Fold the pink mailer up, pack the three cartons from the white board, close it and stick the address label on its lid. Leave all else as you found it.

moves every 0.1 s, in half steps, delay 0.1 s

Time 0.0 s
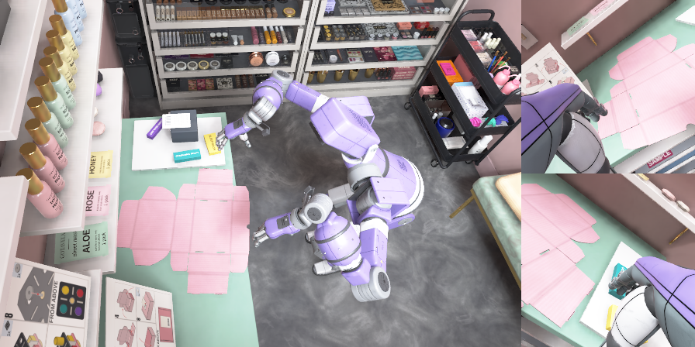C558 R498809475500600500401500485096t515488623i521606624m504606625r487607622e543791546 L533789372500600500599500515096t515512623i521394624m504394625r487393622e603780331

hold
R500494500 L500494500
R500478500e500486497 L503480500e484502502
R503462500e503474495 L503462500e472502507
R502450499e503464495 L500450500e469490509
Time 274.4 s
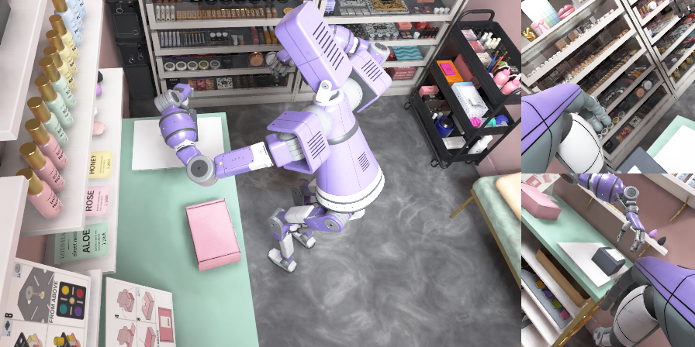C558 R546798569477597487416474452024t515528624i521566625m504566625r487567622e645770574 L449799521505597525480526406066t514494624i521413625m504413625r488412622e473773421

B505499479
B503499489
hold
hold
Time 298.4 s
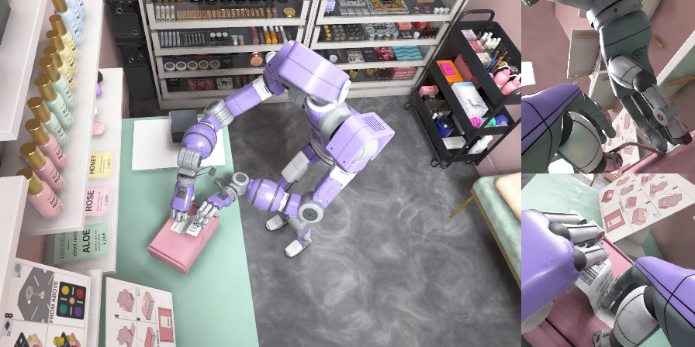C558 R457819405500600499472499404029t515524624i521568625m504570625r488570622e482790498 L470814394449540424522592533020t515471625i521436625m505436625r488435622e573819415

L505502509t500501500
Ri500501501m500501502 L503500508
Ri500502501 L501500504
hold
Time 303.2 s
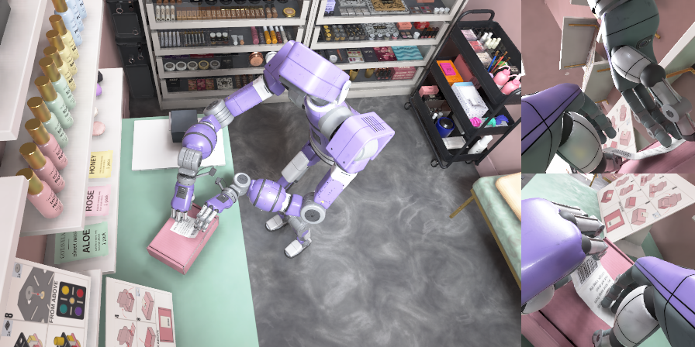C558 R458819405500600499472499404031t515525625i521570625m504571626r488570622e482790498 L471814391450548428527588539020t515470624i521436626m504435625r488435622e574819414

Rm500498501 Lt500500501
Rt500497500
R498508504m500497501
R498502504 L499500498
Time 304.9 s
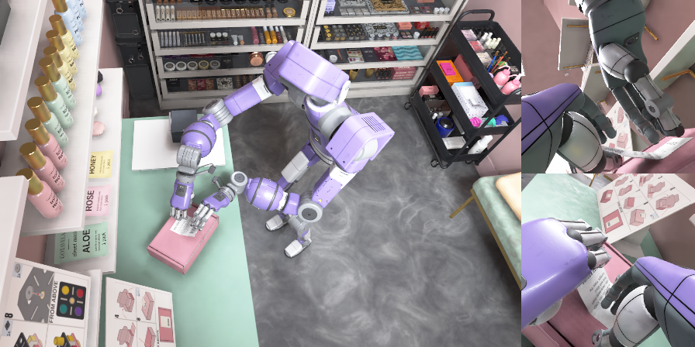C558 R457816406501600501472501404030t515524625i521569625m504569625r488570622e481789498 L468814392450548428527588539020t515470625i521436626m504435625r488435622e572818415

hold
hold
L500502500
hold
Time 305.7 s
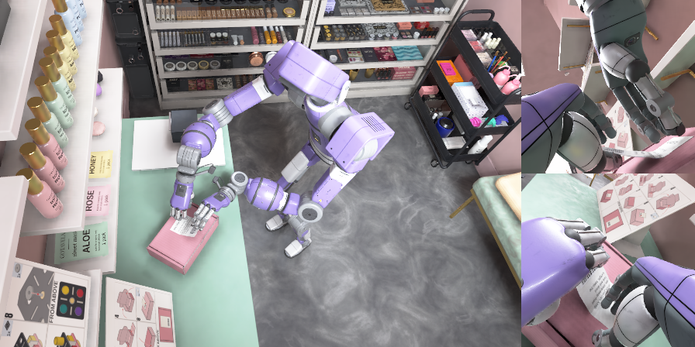C558 R457817406501600501472502404030t515524625i521569625m504569625r488570622e481788497 L468814392450548428527588539020t515470625i521436626m504435625r488435622e572818415

R492518481520502497500
R497524492512500498500
R498518501i500501500
Ri500503501
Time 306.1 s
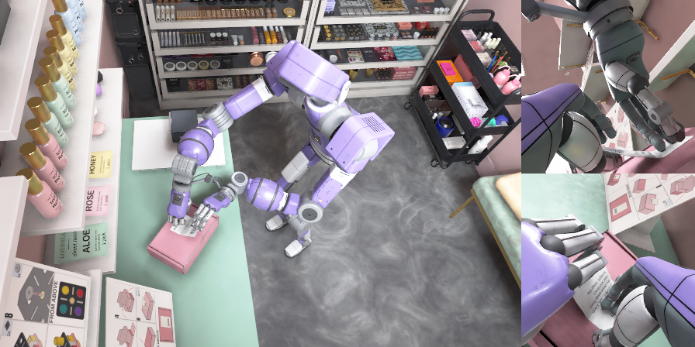C558 R456819402503599514471514405028t515524625i521567625m504568625r488570622e481783488 L468814392450548428527588539020t515470625i521436626m504435625r488435622e572818415

hold
Ri500504501m500502501
hold
R499518506i500505502m500503502 L503500498
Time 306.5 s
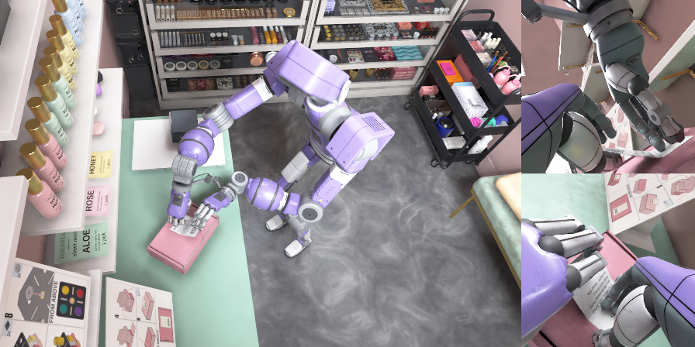C558 R456819402503599514472514405028t515524625i521566624m504568624r488570622e481783487 L469814392450548428527588539020t515470625i521436626m504435625r488435622e572818415

Ri500506502 L506500495
R499520506 L509502493
R499520506i500507502m501504502 L509500493
R499518506i500508502 L508500494
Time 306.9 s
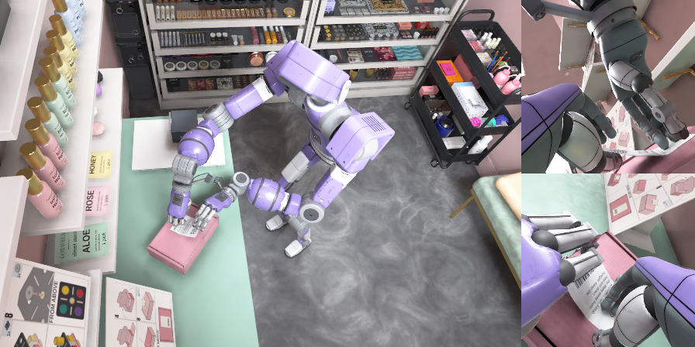C558 R456819402503599514472514405028t515524625i521566625m504568625r488570622e481783488 L470814391450548428527588539020t515470625i521436626m504435625r488435622e574819415

L508502494
Ri500509502m500504502 L508502494
Rm500505502 L509502493
L509502493
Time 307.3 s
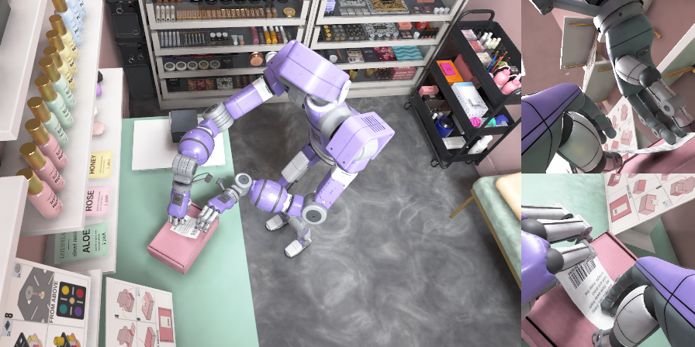C558 R456819402503599514472514405028t515524625i521567625m504568625r488570622e481783488 L472814390450548428527588539020t515470625i521436626m504435625r488435622e576819414

Ri500510501 L507502492
L507500492
Ri500510501 L508500494
R500518503504502499500i500511501 L508502494
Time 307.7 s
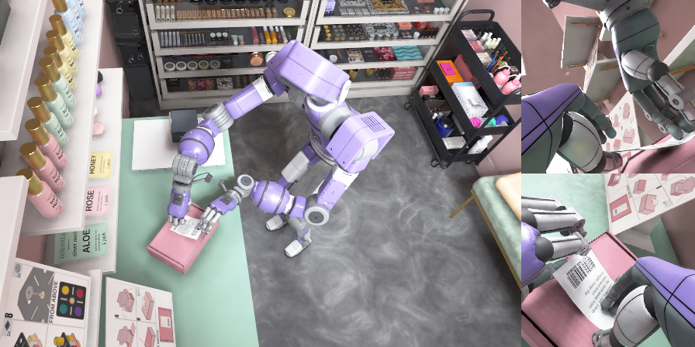C558 R456819402503599514472514405029t515524625i521567625m504569625r488570622e481783488 L474814389450548428527588539020t515470625i521436626m504435625r488435622e578820412

Rm499505502 L508504494
L508502494
Ri500510502 L508502494
Ri500510502 L509502493
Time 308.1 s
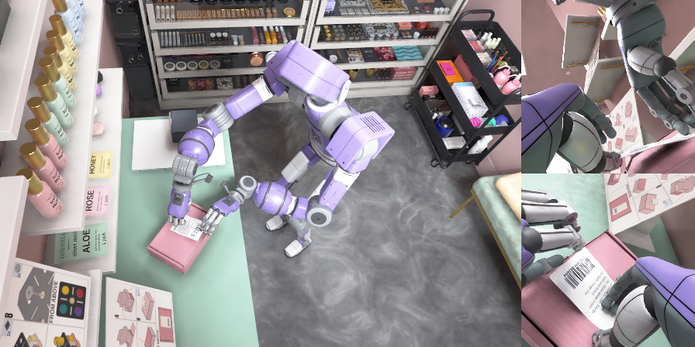C558 R456819402503599514471514405029t515524625i521569625m504569625r488570622e481783488 L477814388450548428527588539020t515470625i521436626m504435625r488435622e580820412

Rm500505502
L502502496
hold
hold
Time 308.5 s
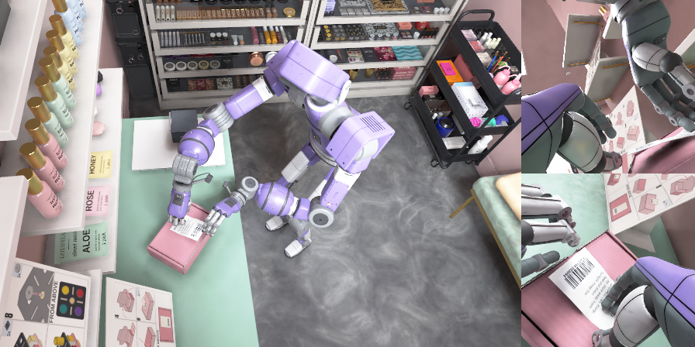C558 R456819402503599514471514405029t515524625i521569625m504569625r488570622e481783488 L478814387450548428527588539020t515470625i521436626m504435625r488435622e582820411

hold
Ri501511502m500506502
hold
Rm500506501 L495502497
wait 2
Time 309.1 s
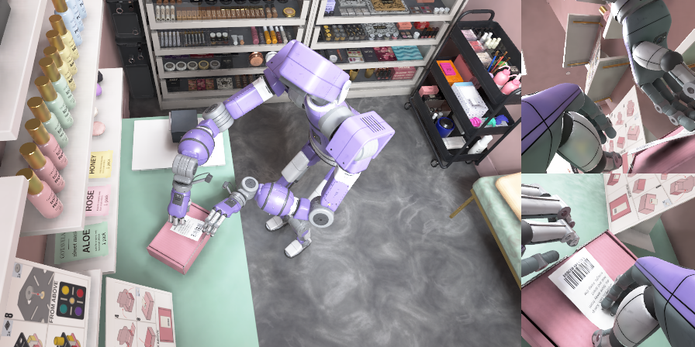C558 R456819402503599514471514405030t515524625i521569626m504570626r488570622e481783488 L478815387450548428527588539020t515470625i521436626m504435625r488435622e582820411

hold
R502500499m499503501 L531490481t500505499i500495499m500496500r500495500e531498478
R505482493 L558480464t500510499i500490499m500490500r500490500e558496461
R522480483i500508500m500499500 L552476459503504498500t500515500i500486500m500486500r500486500
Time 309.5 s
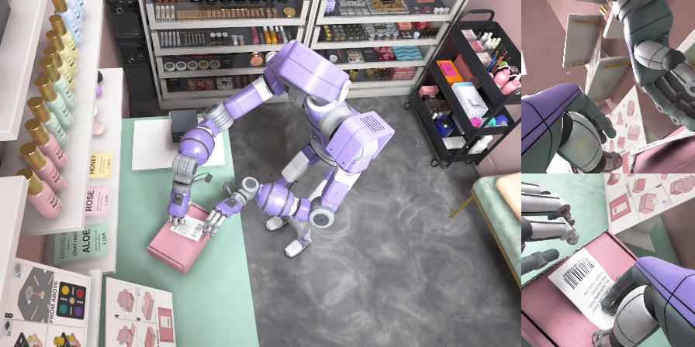C558 R456818402503599515471515406033t515524625i521572626m504573626r488570622e481783487 L480814385450548428527588539021t515471625i521435625m504435625r488434622e584820409

R535486480i500495499m501496500 L530476464505506496500
R527504486i500491498m501496499 L517478466505508496500
R511518494i500491499 L512478467506508495500i500498500
R504524499 L511478466506508495500
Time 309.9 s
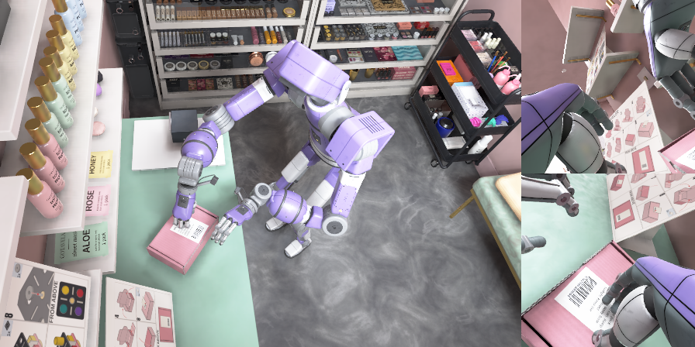C558 R461816399503599516471516406033t515524625i521574626m504571626r488570622e482782484 L488809377448551431530586541049t515485625i521422625m504421625r488421622e593818401

R503522500 L512478467506510495500
R502512499 L514478466506510495500
R501508502 L514478466505508496500e522474460
R503494500i500501500 L510480474503506495500
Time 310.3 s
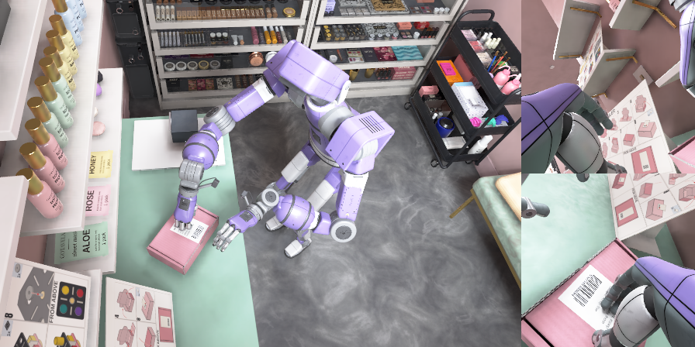C558 R462819398503599515471515406029t515524625i521568625m504569625r488570622e483784484 L491804370446556438537583542050t515486625i521421625m504421625r488421622e598814393

R506480498 L509482480503506495500
R518476491500498500500 L510482484503506498500
R529488485 L510484484503506498500
R523504487 L510486484503506498500
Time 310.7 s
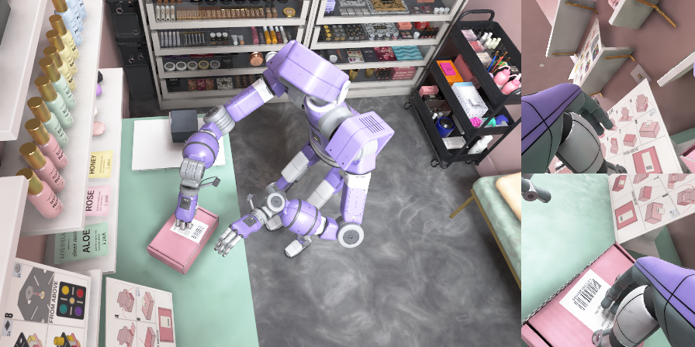C558 R464816397503599515471516405030t515525625i521569625m504570625r488570622e483783483 L493800365444559442541580543050t515486625i521421625m504421625r488420622e602809387

R511516494 L509484483503504498500
R504522499 L509484483503504498500
R502522499 L510484484503506498500
R502516499 L510484484505506496500
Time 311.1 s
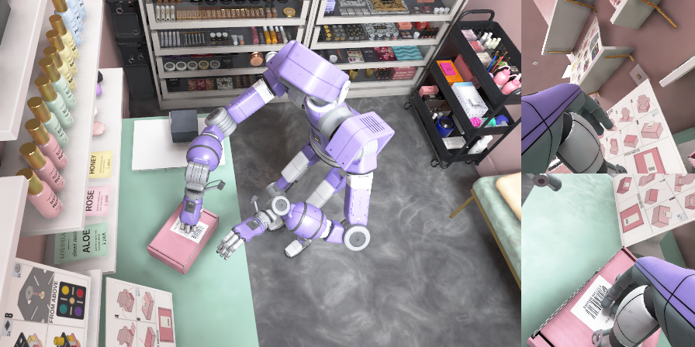C558 R467818396503599516472516405030t515525625i521569625m504570625r488570622e484784482 L495796361444562445545579543050t515486625i521421625m504421625r488420622e605805382

R501506502 L509484485503506498500
R503492500 L505490491
R506476498i500502501 L502498496
R518474491
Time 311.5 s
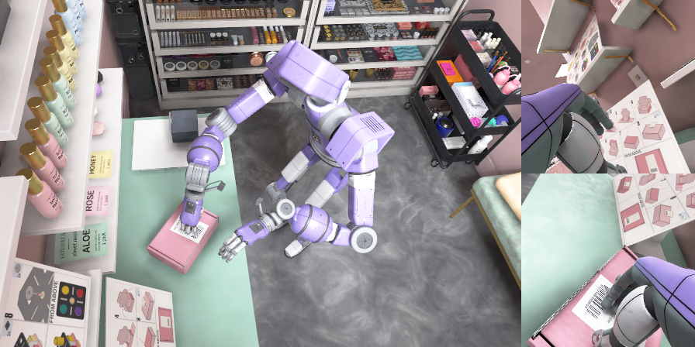C558 R467819395503599515471516405029t515525625i521569625m504569625r488570622e485785482 L497793359442564449548577543050t515486625i521421625m504421625r488420622e608801379

R529488485
R523506487i500499500
R511518494
R503524500 L500502500500500497500
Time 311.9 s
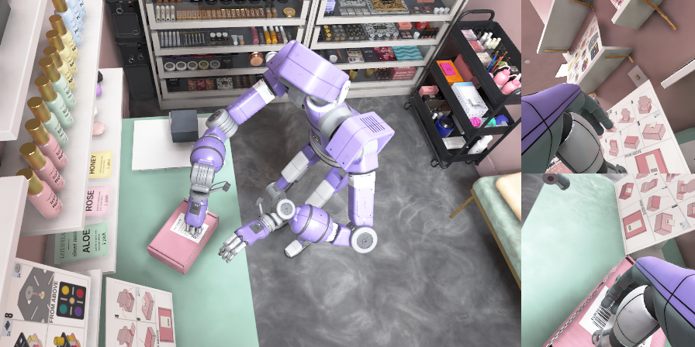C558 R472816393503599515472516405030t515525625i521570626m504569625r488570622e486784480 L497793358442564449547577543050t515486625i521421625m504421625r488420622e608801379

R501522502
R500514500 L500500500500500500500
hold
hold
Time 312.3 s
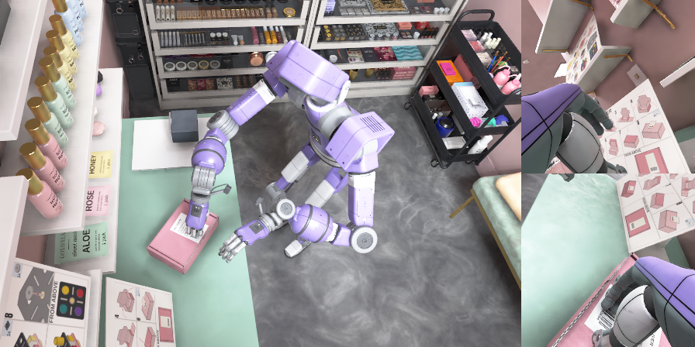C558 R472819393503599515472515405029t515525625i521568625m504569625r488570622e486786480 L497793359443564449548576543050t515486625i521421625m504421625r488420622e608800378

Ri500502500
hold
Ri500503500 L500500500
L501498502
Ri501503501m499500501
hold
Ri501504501
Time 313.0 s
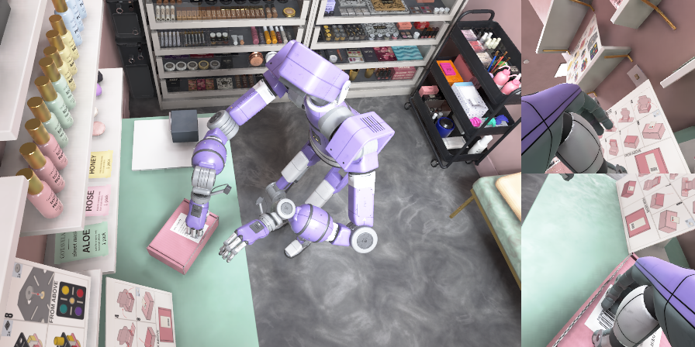C558 R472819393503599515472515405029t515525625i521568625m504569625r488570622e487786480 L497793359443564449548577543050t515486625i521421625m504421625r488420622e608801379

hold
R500510503i500504501
R500512503m500501501
hold
R500514503
R500504503m501502501
R498486504i500505502
R480478511i500504501
R455482523i500499500
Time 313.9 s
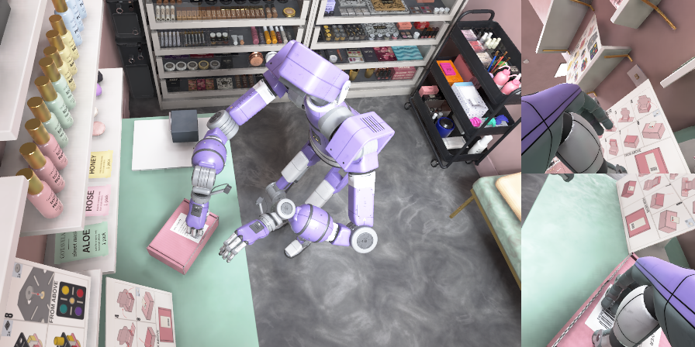C558 R472818393503599515472515405031t515525625i521571626m504570626r488570622e486785480 L497793359443564449548576543050t515486625i521421625m504421625r488420622e608801379

R454498526i500497499m500499499
R473512514
R494520502
R498522501e499504506
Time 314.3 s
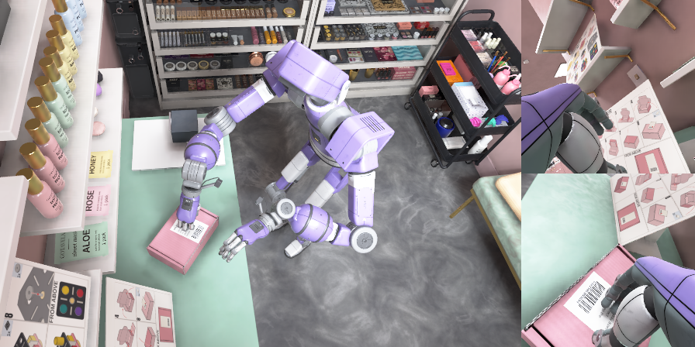C558 R464817397503599515472516405030t515525625i521570626m504569625r488570622e484784483 L497793359443564449548577543050t515486625i521421625m504421625r488420622e608801378

R498518501
hold
hold
hold
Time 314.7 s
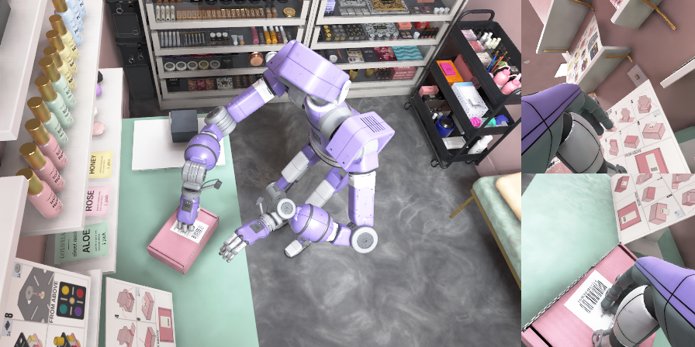C558 R464819397503599514472514405029t515525625i521568625m504569625r488570622e484784484 L497793359443564449548577543050t515486625i521421625m504421625r488420622e608800379

R499484506t500495499i500507500m499506500r500505500
R502456509t500489499i500515500m499513500r500510500
R512432521496498501500t500485500i500516500m500515500r500513500
R524432543488496502500t500489500i500510500m500510500r500510500
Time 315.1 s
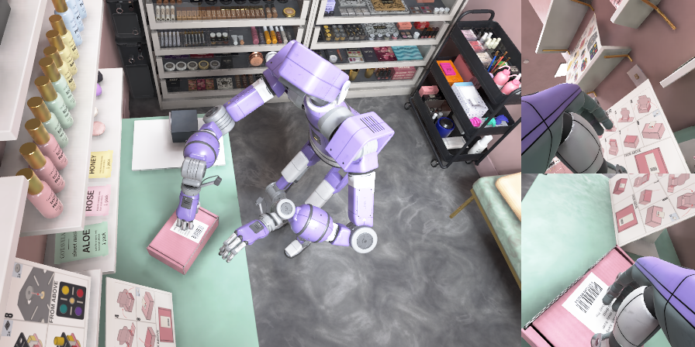C558 R464813398503599515472515405045t515518624i521578625m504578625r487577622e483783484 L497793359443564449548576543050t515486625i521421625m504421625r488420622e608801379

R527440563486494501500i500503500
R527448573486492501500
R528458580487492503500
R527464586487494503500
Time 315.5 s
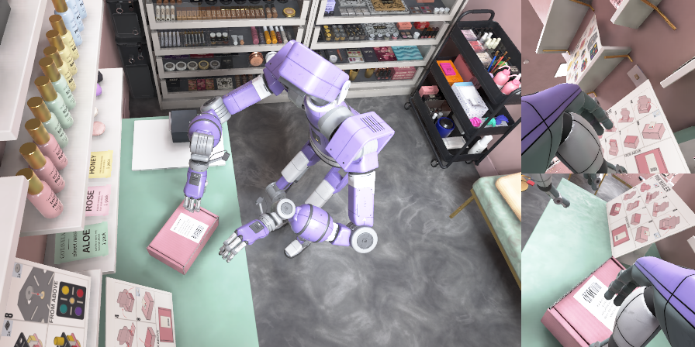C558 R470800411500600503476503403060t515510624i521585625m504585625r487585622e479785497 L497793359443564449548577543050t515486625i521421625m504421625r488420622e608800378

R525468590486494501500
R525470590486492501500e498504597
R525470590487492500500
R526470584487494500500
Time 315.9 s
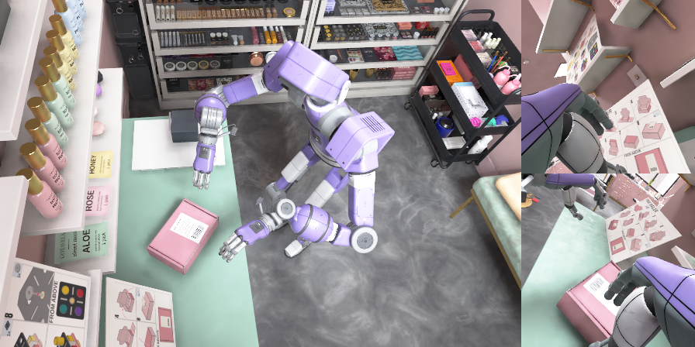C558 R476793430498600492481492402060t515509624i521585625m504585625r487585622e478788517 L497793359443564449548577543050t515486625i521421625m504421625r488420622e608800378

R516482552493496501500
hold
R500500500
hold
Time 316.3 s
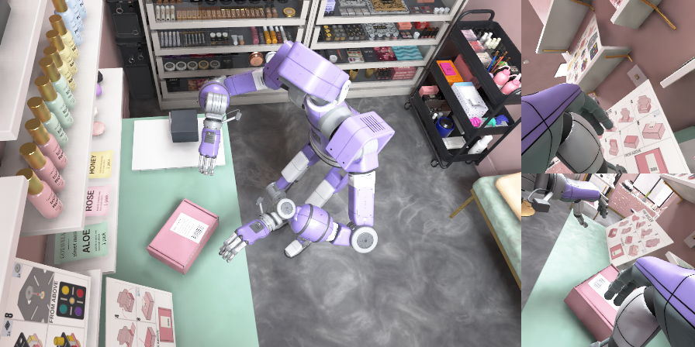C558 R479790439497599488484487402060t515509624i521584625m504585625r487585622e479787530 L497793359443564449548576543050t515486625i521421625m504421625r488420622e608800379

hold
hold
hold
hold
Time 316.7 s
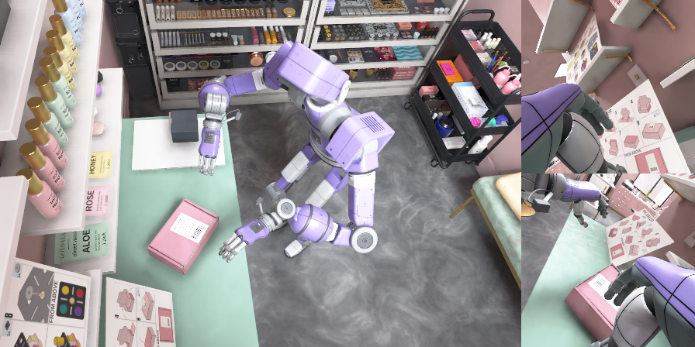C558 R479790439497599488484488402060t515509624i521584625m504585625r487585622e479787530 L497793359443564449548577543050t515486625i521421625m504421625r488420622e608800379

hold
hold
hold
hold
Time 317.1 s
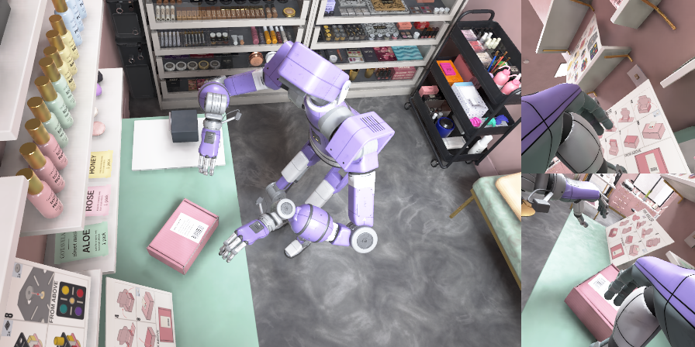C558 R479790439497599488484488402060t515509624i521584625m504585625r487585622e479787530 L497793359443564449548577543050t515486625i521421625m504421625r488420622e608800379

hold
hold
hold
hold
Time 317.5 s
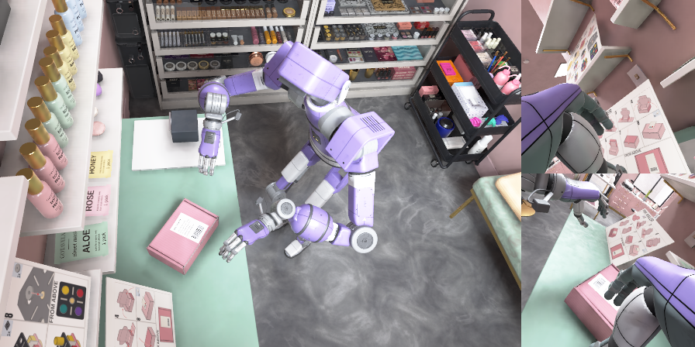C558 R479790439497599488484488402060t515509624i521584625m504585625r487585622e479787530 L497793359443564449548577543050t515486625i521421625m504421625r488420622e608800379

done
